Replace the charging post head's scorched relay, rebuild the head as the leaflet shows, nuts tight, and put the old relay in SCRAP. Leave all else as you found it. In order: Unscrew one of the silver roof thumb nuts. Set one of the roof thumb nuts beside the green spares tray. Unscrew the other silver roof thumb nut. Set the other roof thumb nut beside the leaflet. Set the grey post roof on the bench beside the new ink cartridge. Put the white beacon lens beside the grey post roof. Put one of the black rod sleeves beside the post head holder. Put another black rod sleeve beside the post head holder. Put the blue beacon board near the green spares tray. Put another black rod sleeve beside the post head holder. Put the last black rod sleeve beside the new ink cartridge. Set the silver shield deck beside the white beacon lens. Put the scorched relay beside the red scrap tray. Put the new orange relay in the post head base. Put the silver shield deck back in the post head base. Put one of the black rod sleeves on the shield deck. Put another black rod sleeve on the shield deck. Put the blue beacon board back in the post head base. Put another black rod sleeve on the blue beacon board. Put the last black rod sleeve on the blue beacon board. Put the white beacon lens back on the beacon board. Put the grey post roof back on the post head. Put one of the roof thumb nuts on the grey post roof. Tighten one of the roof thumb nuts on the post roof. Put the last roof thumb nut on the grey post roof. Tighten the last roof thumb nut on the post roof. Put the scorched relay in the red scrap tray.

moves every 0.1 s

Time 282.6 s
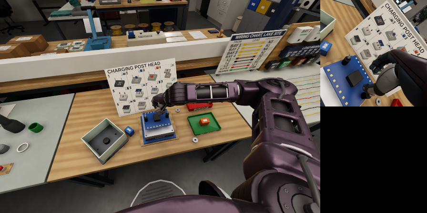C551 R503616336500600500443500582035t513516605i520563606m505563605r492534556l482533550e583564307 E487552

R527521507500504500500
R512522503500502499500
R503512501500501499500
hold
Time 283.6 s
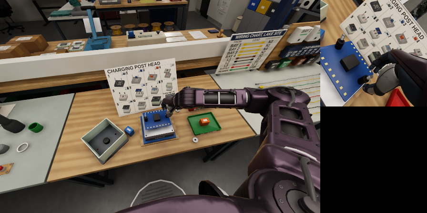C551 R510623338501600500446500584035t513516605i520563606m505563605r492534556l482533550e588567303 E487552

hold
hold
hold
R500509500t500505500i500494500m500495500
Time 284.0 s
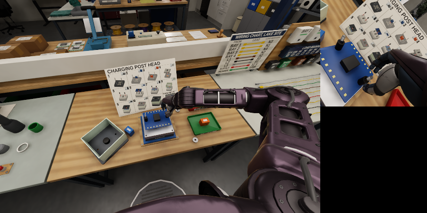C551 R510623338500600500446500584035t513516605i520563606m505563605r492534556l482533550e587567303 E487552

R501517501
R500518501500500501500t500505500i500494500m500495500
R499514500t500505500i500494500m500495500
R499509499t500504500i500494500m500495500
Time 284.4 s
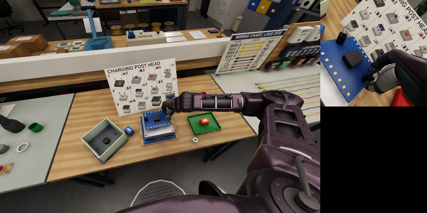C551 R510630338500600500446500584021t513522605i520555606m505556605r492534556l482533550e587570302 E487552

R499504499t500504500i500494500m500495500
Rt500504500i500494500m500495500
R499500499t500505500i500494500m500495500
Rt500505500i500493500m500495500
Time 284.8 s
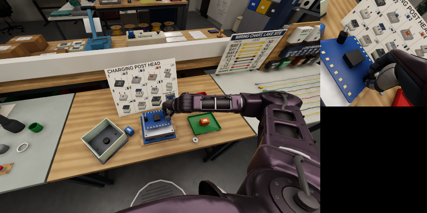C551 R510631338500600500446500584012t513525605i520549606m505551606r492534556l482533550e587571302 E487552

Rt500502499i500498499m500499499
Rt500508498i499496498m500497498r500500499
R500499499t501514495i498495497m500495497r500500497l501500498
R500490499t502517495i498493497m500493497
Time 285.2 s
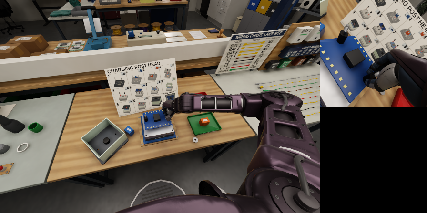C551 R510630338500600500446500584010t513527604i520548606m505551605r492534554l482533549e587571302 E487552

R499479500t502515495
R499465499t502515495i498491497m500492497r500500498l501500498
R500454499r500500498e505475501
R506452495r500500498l500500498
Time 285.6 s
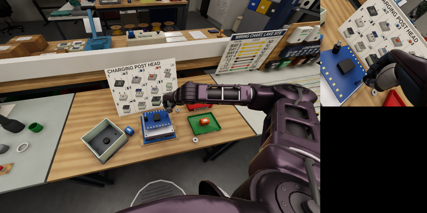C551 R511614338500600500446500584010t513527604i520548606m506550605r492533552l483533547e589564303 E487552

R512458489
R523486481r500500498l500500498
R532515476
R533534476
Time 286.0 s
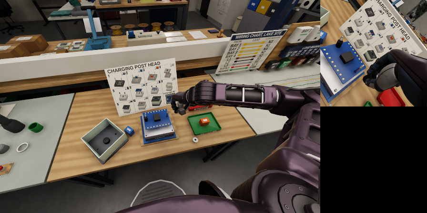C551 R520610332500600500446500584010t513527604i520548606m506550605r492533550l482533545e598560294 E487552

R529542478r500501498l500501498
R523545482
R520548485
R516551487
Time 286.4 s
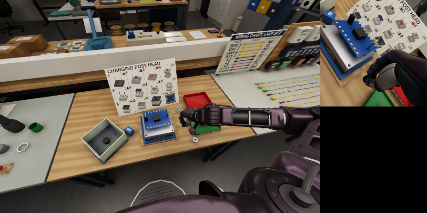C551 R531629324500600500446500584010t513527604i520548606m506550605r492534548l482534543e605565284 E487552

R512551490r500501499l500501500
R507549494e495515503
R503544497
R500533499
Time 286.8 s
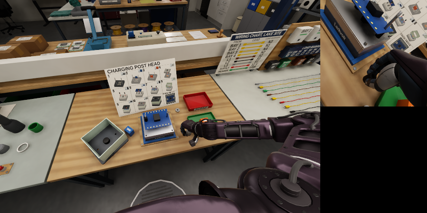C551 R535652321500600500446500584010t513527604i520548606m506550605r492535547l482535543e603572284 E487552

R499521499r499501499
R499509499
hold
hold
R499501500t501508498i499496499m500496499
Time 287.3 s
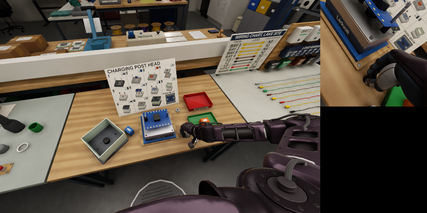C551 R535656321500600500446500584010t513527604i520548606m506550605r491536547l482535543e601575285 E487552

Rt500499500i500499500m500499500
Rt500498500i500502500m500502500
Rt500496500i500504500m500504500
R500500500t500491499i500514499m500511499r500500501l500500501
